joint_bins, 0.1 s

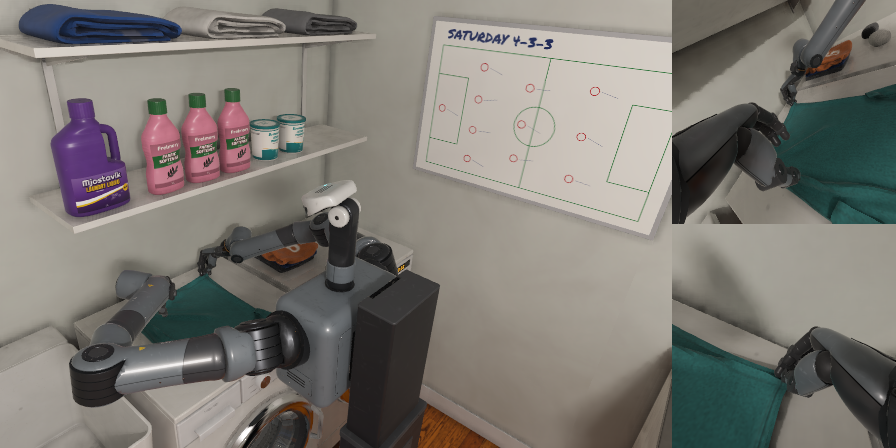R joints 79 41 -98 60 82 -19 54, 800 -143 34, 9 34 -94, 99 1 10, 0, tips 15 53 118, 24 53 123, 6 58 126, -13 50 121. L joints 62 84 -64 122 86 -32 12, 575 143 159, 10 -20 -97, -70 69 -22, 45, tips 17 -16 124, 26 -77 124, 6 -78 124, -15 -77 121. Torso joints 641. Base. Camera -490 715 1013, 55 -70 -45, -77 -64 6

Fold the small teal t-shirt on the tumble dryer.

136 125 111 127 142 136 129 0 128 128 128 128 128 128 128 128 128 128 128 128 128 128 128 128 128 128 128 120 128 128 128 128 128 128 128 128 128 128 128 128 129 128 128 128
